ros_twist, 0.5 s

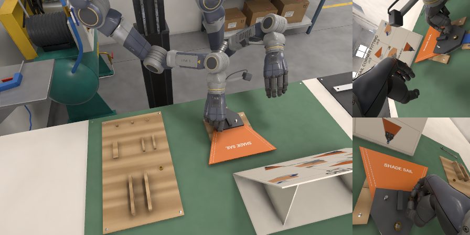R 447 172 12, 0 14 -99, 92 -38 -5, 2, tips 17 35 106, 19 60 107, 6 43 65, -10 40 58, -22 42 53. L 400 378 96, 33 18 -93, -83 52 -20, 30, tips 15 -24 125, 21 -69 126, 4 -69 125, -12 -70 122, -27 -72 109. Base. Camera 909 -79 699, -61 11 -78, 22 98 -3

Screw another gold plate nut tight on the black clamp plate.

right_twist: {linear: {x: 0.005, y: 0.000, z: 0.000}, angular: {x: 0.01, y: -0.22, z: 1.68}}
right_gripper: {position: 0.000}
right_thumb: {thumb_x: 0.001, thumb_y: 0.007, thumb_z: -0.002}
right_index: {index_x: -0.001, index_y: -0.004, index_z: -0.003}
right_middle: {middle_x: 0.000, middle_y: 0.000, middle_z: 0.014}
right_ring: {ring_x: 0.000, ring_y: 0.000, ring_z: 0.012}
right_little: {little_x: 0.002, little_y: -0.004, little_z: 0.010}
left_twist: {linear: {x: 0.000, y: -0.001, z: 0.000}, angular: {x: 0.00, y: 0.00, z: 0.00}}
left_gripper: {position: 0.030}
left_thumb: {thumb_x: 0.000, thumb_y: 0.000, thumb_z: 0.000}
left_index: {index_x: 0.000, index_y: 0.000, index_z: 0.000}
left_middle: {middle_x: 0.000, middle_y: 0.000, middle_z: 0.000}
left_ring: {ring_x: 0.000, ring_y: 0.000, ring_z: 0.000}
left_little: {little_x: 0.000, little_y: 0.000, little_z: 0.000}
cmd_vel: {linear: {x: 0.000, y: 0.000}, angular: {z: 0.000}}
